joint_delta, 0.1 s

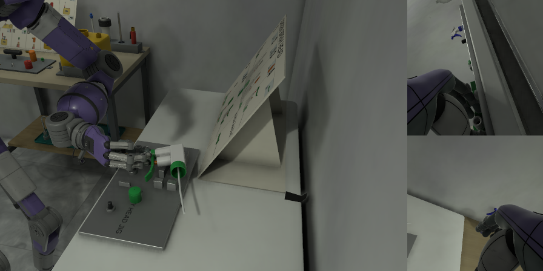R joints 138 41 -63 92 -101 107 -134, 520 -185 417, 0 0 -100, 100 0 0, 96, tips 15 -12 123, 21 106 124, 4 106 125, -13 107 122. L joints 54 36 -71 114 -56 -71 19, 535 129 37, 79 60 -12, -61 75 -25, 26, tips 15 -26 124, 24 -67 125, 6 -68 126, -10 -40 66. Torso joints 429. Camera 950 -343 508, -41 72 -56, 86 51 3

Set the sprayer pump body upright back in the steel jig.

L500501500502501500500497t500497500i500502500m500503500r500500500
